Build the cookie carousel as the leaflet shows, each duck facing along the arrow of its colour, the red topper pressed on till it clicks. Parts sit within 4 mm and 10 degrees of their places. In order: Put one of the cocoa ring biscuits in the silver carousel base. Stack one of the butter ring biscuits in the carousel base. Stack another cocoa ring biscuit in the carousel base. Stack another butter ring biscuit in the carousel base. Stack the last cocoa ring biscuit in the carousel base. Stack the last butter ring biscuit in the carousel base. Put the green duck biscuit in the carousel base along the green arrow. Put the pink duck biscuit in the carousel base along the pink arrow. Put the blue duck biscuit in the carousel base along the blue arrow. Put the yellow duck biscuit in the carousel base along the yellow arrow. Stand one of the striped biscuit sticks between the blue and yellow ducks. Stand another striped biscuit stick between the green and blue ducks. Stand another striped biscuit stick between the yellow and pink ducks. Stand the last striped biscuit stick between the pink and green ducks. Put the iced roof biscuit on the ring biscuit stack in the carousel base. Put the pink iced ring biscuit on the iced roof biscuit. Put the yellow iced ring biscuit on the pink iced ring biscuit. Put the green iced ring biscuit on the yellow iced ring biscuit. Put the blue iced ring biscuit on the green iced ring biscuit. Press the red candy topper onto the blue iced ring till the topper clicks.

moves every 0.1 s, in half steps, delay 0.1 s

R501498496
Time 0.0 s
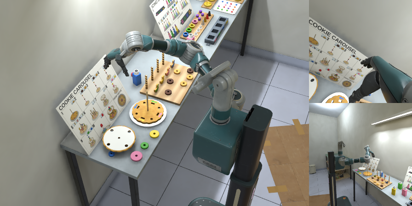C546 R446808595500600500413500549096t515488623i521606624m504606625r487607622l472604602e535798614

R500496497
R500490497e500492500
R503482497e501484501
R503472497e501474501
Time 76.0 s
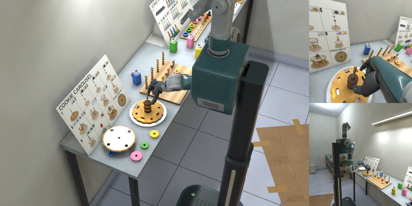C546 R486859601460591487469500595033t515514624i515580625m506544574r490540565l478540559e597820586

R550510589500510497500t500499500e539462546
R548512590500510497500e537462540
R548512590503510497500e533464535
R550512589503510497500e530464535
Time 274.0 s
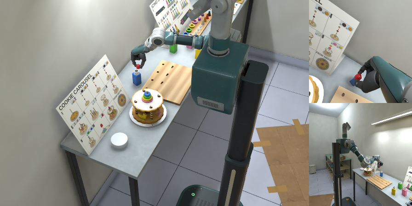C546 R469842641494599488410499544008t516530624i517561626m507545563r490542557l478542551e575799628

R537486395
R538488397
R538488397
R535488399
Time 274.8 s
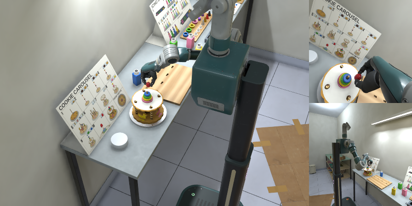C546 R483838602494599488410500544008t516530624i517561626m507545563r490543556l478542551e587806617

hold
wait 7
R500500497
hold
Rt502517495
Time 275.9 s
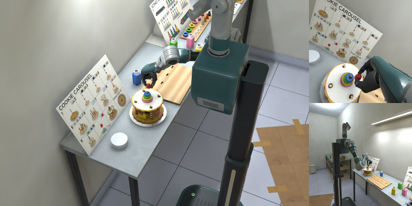C546 R483838601494599488410500544008t516530624i517561626m507545563r490543556l478542551e587807616

hold
hold
R500500494
R498500491
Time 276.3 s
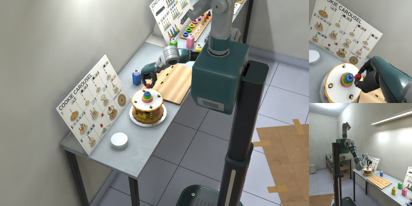C546 R483838601494599488410500544008t517530624i517561626m507545563r490543556l478542551e587807616

R498500489
R497500487
R497500487
R497500487
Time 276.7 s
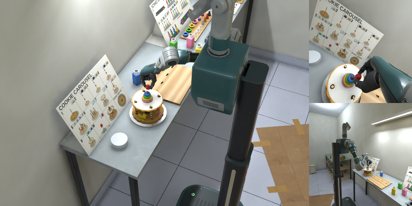C546 R482838599494599488410500544008t517530624i517561626m507545563r490543556l478542551e586808615

R497500487
R495498488
R497500490
R498506491
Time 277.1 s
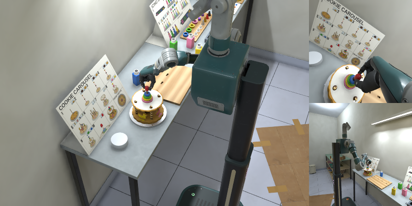C546 R481838597494599488410500544008t517530624i517561626m507545563r490543556l478542551e584810614

R500508494
R502508496
R500510497
R500510497
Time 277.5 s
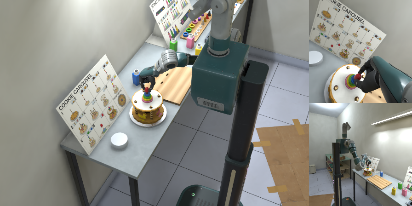C546 R481840596494599488410500544008t517530624i517561626m507545563r490543556l478542551e584811613

R500508497
hold
hold
hold
R502500496
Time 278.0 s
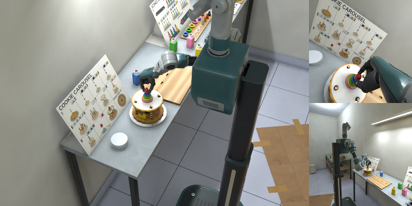C546 R481841596494599488410500544008t517530624i517561626m507545563r490543556l478542551e585811613

R502504496
R500506497
R500506497
hold
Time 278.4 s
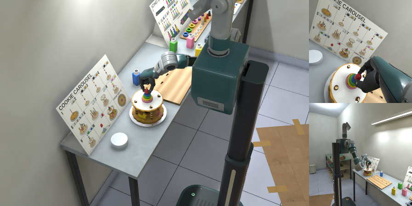C546 R481842596494599488410500544008t517530624i517561626m507545563r490543556l478542551e585811612

R502502496
hold
R500504497
hold
R502506496
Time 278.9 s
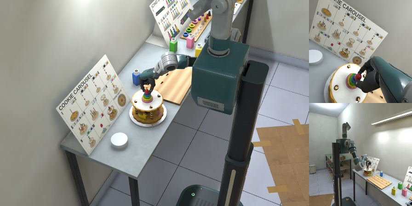C546 R481843596494599488410500544008t517530624i517561625m507545563r490543556l478542551e585811612

hold
R500508497
hold
R502510496
hold
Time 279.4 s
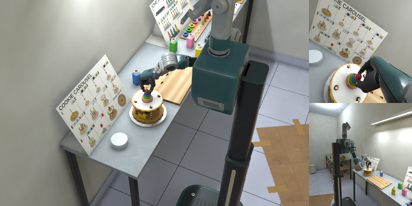C546 R481843596494599488410500544007t517530624i517561625m507545563r490543556l478542551e585811612

R500512497
hold
R502512496
hold
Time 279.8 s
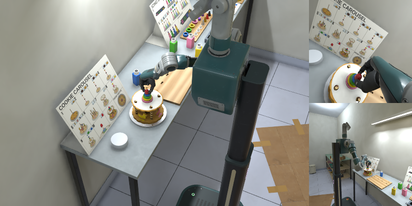C546 R481843596493599488410499544007t516530624i516561625m507545563r490543556l478542551e585811612

R499500498500500500500
R500500497
R500502497
hold
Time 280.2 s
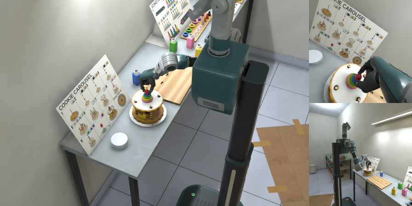C546 R481843596493599488410499543007t516530624i517560625m507545563r490543556l478542551e585811612

hold
hold
R500500497
R500496497
hold
R500496497
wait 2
Rt501509498i501491497
Rt500501500i500500501
Rt500499500i500501500
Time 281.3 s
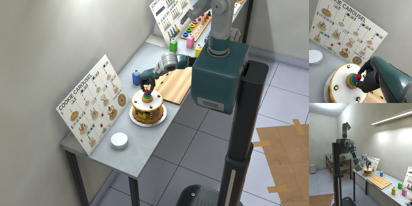C546 R481843596493599488410499544008t516529625i516561626m507545563r490543556l478542551e585811612

Rt500499500i500501500
Rt500498499i500502499
Rt500498499i500502499
Rt500492500i500509500m500499504r500500503l501498502
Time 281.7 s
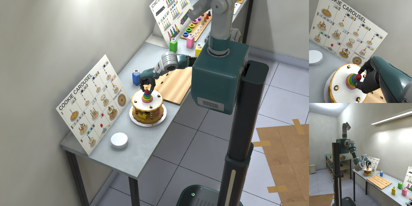C546 R481843596493599488410499543012t516527624i516563626m507545563r490543556l478542551e585811612

Rt499491500i499511500m500498507r500499504l500499503
Rt499494500i499508500m500498507r500498507l501498505
Rm499500506l500499503
Rm499501504r500500503
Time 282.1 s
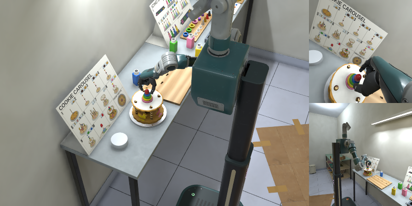C546 R481843596493599488410499543024t515519624i515574625m507542570r490541562l478540555e585811612

Rm500501503r500500502l500500502
R502490496r500500502
R502474496m500500501
R510456505t500495500i500506500r500500502l501500502
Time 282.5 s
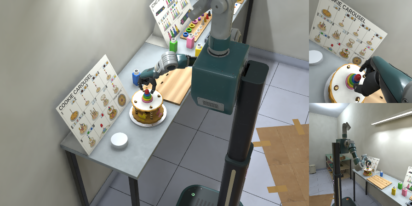C546 R481841596493599488410499543025t515519624i515574625m507543574r490541565l478540558e585811612

R523444517t500489500i500512500
R541448533t500484500i500516500
R559464547499500498500t500482500i500517500l500499501
R571476555t500482500i500517499
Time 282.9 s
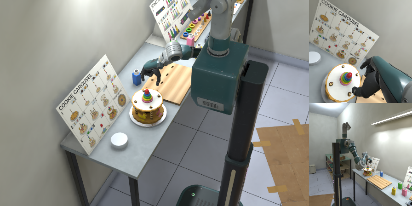C546 R487831602493599488410499544045t515506624i515589626m506543574r490541566l479540559e589805618

R572478557t500485499i500514498
R567478553
R560478551
R549482542502500499500
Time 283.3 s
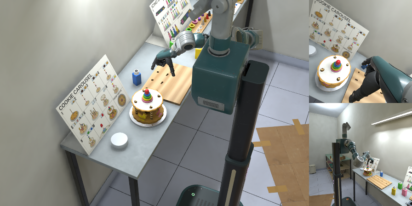C546 R503826615494599487410500544070t515489623i515605624m506543574r490541566l478539560e607788623

R536488530
R521494516
R508498506
hold
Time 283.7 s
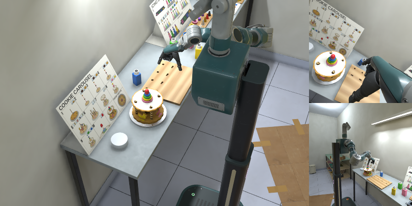C546 R510824621494599487410500544071t515488623i515605624m506543574r490541566l478539560e617782620

hold
hold
hold
hold
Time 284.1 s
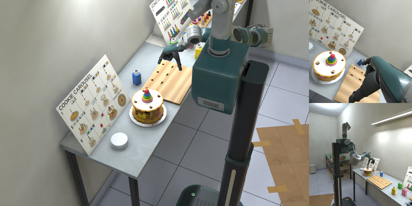C546 R510824621494599488410500544071t515488623i515605624m506543574r490541566l478539560e617781620

hold
hold
hold
hold
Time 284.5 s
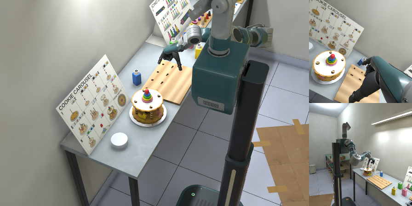C546 R510824621494599488410500544071t515488623i515605624m506543574r490541566l478539560e617781620

hold
hold
hold
hold
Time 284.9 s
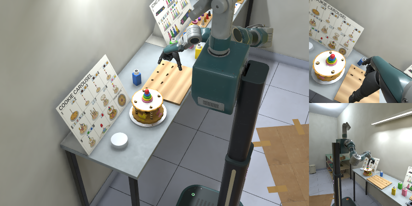C546 R510824621494599488410500544071t515488623i515605624m506543574r490541566l478539560e617781620

done
